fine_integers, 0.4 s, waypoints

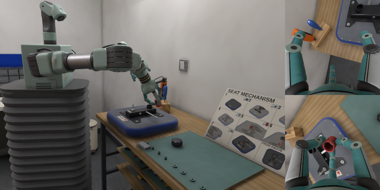R 588 -82 177, 50 20 -84, -61 -60 -51, 30, tips 0 -29 146, 14 10 145, -20 11 146. L 535 306 266, 50 -31 -81, -51 -86 1, 142, tips 0 82 147, 71 -41 147, -71 -41 147. Base. Camera 339 -1136 479, 15 96 -24, 99 -15 3
58792,-8222,17721,-24348,11090,-5421,2993,0,-2883,14603,1440,960,14536,-1981,1121,14565,53541,30555,26602,27358,-7354,8829,14210,0,8200,14657,7110,-4104,14652,-7109,-4103,14653,0,0,0

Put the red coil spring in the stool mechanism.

48224,438,18774,-25690,9530,-1946,1530,-100,-2184,14404,741,459,14236,-1088,573,14173,53553,30579,26587,27364,-7355,8822,14210,0,8202,14656,7111,-4104,14652,-7111,-4104,14652,9,-8,-3
